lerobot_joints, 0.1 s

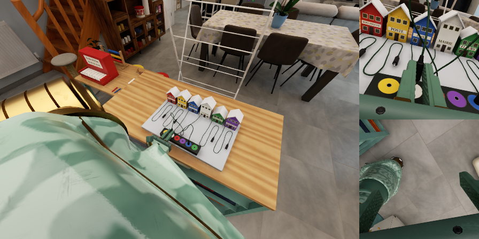R joints 91 -7 69 106 29 144 24, 336 -500 444, 0 0 -100, 0 -100 0, 110. L joints 6 55 -81 95 -39 -103 -9, 309 377 88, 95 28 -10, 29 -96 2, 10. Torso joints 447. Base. Head 48 52. Camera 84 56 697, 41 46 -79, 74 -67 0
{"right_j1.pos": 91.1, "right_j2.pos": -7.1, "right_j3.pos": 68.7, "right_j4.pos": 106.1, "right_j5.pos": 28.9, "right_j6.pos": 143.7, "right_j7.pos": 23.8, "right_grip.pos": 100, "left_j1.pos": 5.8, "left_j2.pos": 54.5, "left_j3.pos": -81.0, "left_j4.pos": 94.5, "left_j5.pos": -38.7, "left_j6.pos": -103.0, "left_j7.pos": -8.8, "left_grip.pos": 9, "t1.pos": 447.3, "forward.pos": 0.0, "left.pos": 0.0, "turn_left.pos": 0.0, "pan.pos": 47.9, "tilt.pos": 52.1}

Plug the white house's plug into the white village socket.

{"right_j1.pos": 91.1, "right_j2.pos": -7.1, "right_j3.pos": 68.7, "right_j4.pos": 106.1, "right_j5.pos": 28.9, "right_j6.pos": 143.7, "right_j7.pos": 23.7, "right_grip.pos": 100, "left_j1.pos": 5.8, "left_j2.pos": 54.3, "left_j3.pos": -80.9, "left_j4.pos": 94.2, "left_j5.pos": -38.9, "left_j6.pos": -103.1, "left_j7.pos": -8.6, "left_grip.pos": 0, "t1.pos": 447.3, "forward.pos": 0.1, "left.pos": -0.1, "turn_left.pos": 0.0, "pan.pos": 47.8, "tilt.pos": 52.0}
